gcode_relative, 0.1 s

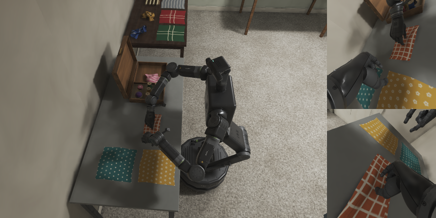R 471 24 822, 0 -1 -100, 3 100 -1, 22, tips 15 21 124, 15 73 125, 7 44 74, -10 40 66, -22 40 59. L 458 252 952, 1 0 -100, -71 71 0, 22, tips 15 -21 125, 15 -72 126, 7 -44 74, -10 -40 66, -21 -39 59. Base. Camera 285 1045 2336, 6 -62 -78, -100 -7 -2

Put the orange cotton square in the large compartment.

T1 G91 G1 X-0.1 Y0.0 Z-1.1 A0.0 B0.0 C0.0 S22.1
T2 G91 G1 X0.0 Y0.0 Z0.0 A0.0 B0.0 C0.0 S22.0
